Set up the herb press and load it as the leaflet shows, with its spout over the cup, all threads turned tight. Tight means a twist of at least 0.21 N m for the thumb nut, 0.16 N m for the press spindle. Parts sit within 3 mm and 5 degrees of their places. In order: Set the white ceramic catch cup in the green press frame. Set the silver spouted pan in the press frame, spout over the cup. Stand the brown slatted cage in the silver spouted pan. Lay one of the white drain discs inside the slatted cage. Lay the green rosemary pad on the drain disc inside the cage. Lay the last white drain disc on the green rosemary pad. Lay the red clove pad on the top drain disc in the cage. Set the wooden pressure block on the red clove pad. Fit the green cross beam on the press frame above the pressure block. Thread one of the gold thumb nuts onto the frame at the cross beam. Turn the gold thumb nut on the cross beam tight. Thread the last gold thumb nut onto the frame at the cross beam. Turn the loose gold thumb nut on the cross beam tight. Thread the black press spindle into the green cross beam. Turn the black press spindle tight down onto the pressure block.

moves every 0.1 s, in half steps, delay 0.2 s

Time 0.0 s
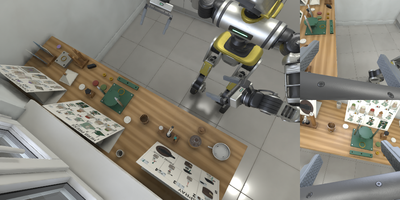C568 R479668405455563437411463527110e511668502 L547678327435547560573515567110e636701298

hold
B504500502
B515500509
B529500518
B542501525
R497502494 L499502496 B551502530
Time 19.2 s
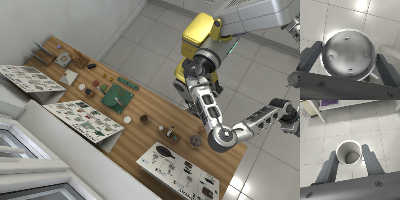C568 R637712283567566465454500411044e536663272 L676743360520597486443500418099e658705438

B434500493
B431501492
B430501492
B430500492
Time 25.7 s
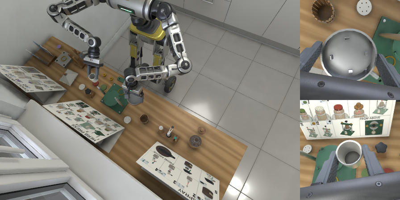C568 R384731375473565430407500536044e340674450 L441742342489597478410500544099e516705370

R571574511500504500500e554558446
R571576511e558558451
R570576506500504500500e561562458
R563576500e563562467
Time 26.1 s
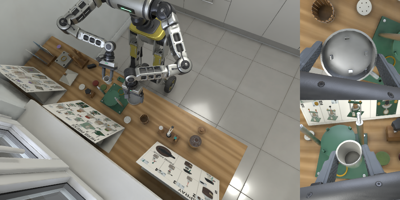C568 R400748377471565430408500538044e352687439 L441743342489597478410500545099e515705370

R551572494500502500500e561544471
R530554487e546514475
R511534481e526502485
R500516487502500499500
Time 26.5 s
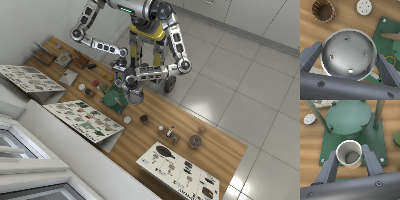C568 R411763376469565431409500540044e365697432 L441742342489597478410500544099e515705370

hold
hold
R494504492
R486510485
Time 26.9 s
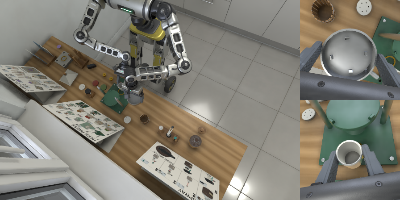C568 R411765374470566431409500540044e366697431 L441743342489597478410500545099e516705370

R483518481
R484522479
R489520486
R496516495
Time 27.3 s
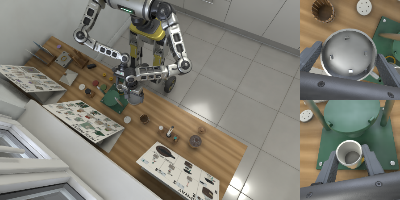C568 R408769370469566431409500540044e366698432 L441743342489597478410500545099e516705370

R500508500
hold
hold
R500500500500502500516
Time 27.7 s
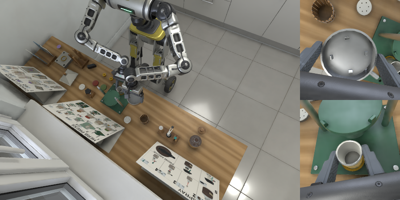C568 R407771370470566431409500540044e366699432 L441743342489597478410500545099e516705370

hold
R500500500
hold
hold
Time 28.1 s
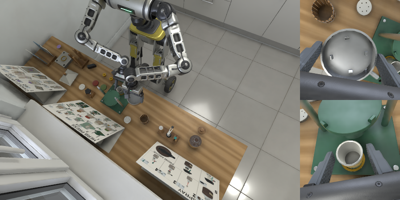C568 R407771370469566431409500541060e366700432 L441743342489597478410500545099e516705370

hold
R508488517
R510474530500500500510 L501498504500502500500
R495450526502498499500e474464502 L506492518500510500500
R471432515504496499500e454440510 L510488536500520500500
R441438512508494497500 L501488550500528500500
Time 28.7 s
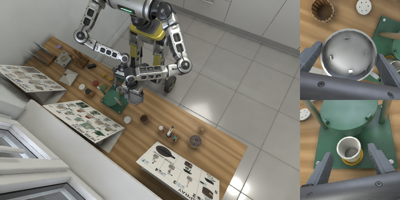C568 R408765374470566431409500541070e363696432 L441742343488597479412500547099e517705370

R420458514508494497500 L485490559500532500500
R405478515508494497500 L469498559502534499500
R401492515508494497500e431462568 L459504554502534499500
R398504515506494498500e443466567 L450508546500534500500
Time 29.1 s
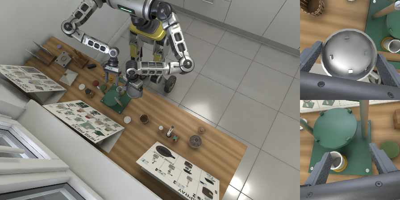C568 R391755377474571434407500536070e348684443 L439740355484597482425500567099e517705371

R398510515507494500500e451470565 L444510538500534500500
R401516515509494498500e460480563 L440514531500534500500
R401520515508496497500e464496568 L439516522500534500500
R401524515508496497500e468510570 L437518513500534500500
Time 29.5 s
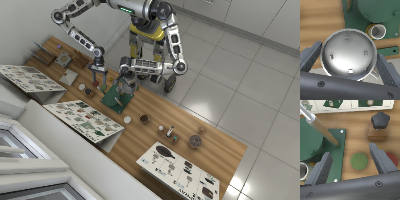C568 R369757381479575437405500532070e336678457 L427743364480597487446500584099e508708370

R404528516508494497500e474514565 L436518506501534502500
R404532516507494500500e483520553 L436518496501534502500
R407534516507494500500e489516541 L437518487498534501500
R413536514506494498500 L440518481498534501500
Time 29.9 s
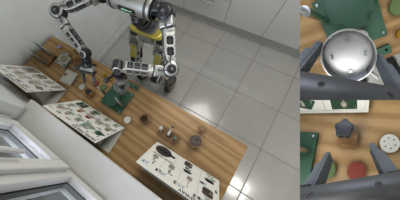C568 R345764385483579441404500528070e330681471 L411748365477597494473500596099e496709369

R423536514506496498500e497504512 L445518474500534500500
R444532510504498499500e500510503 L450516465500534500500
R466526506504498499500e502508496 L455516461500534500500
R484514502503498500500 L464510462498528501500
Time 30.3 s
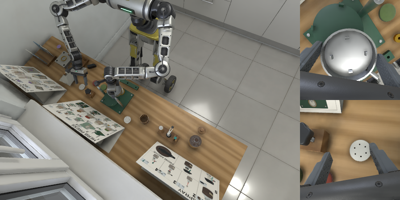C568 R331771387486581444403500525070e330682475 L400752360476597499496500600099e484707370

L475508471498520501500
L488504484500512500500
L496500495500504500500
hold
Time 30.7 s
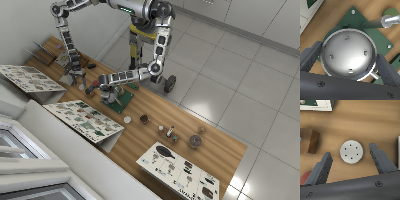C568 R329773387486582444403500524070e330683474 L394754354476597503512500599099e477705370

hold
L503512500
L503522500
L503526500
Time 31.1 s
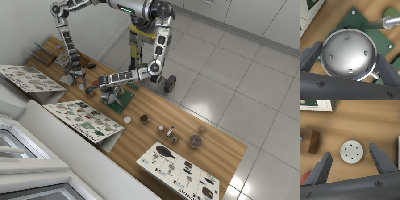C568 R329773387486582444403500524070e330683474 L394755354476597503512500599099e477705371

L501522502
hold
L500502500
hold
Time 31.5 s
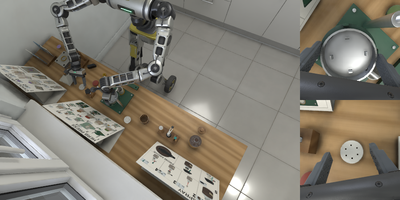C568 R329773387486582444403500524070e330683474 L394759354476597503512500599099e477707371

hold
L499500498
L497500500500500500511
hold
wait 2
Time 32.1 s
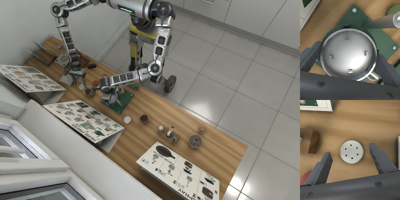C568 R329773387486582444403500524070e330683474 L394759354476597503512500599110e477707371

hold
hold
L502480499500496500500
L503458498500492503472
L518438491500484507500
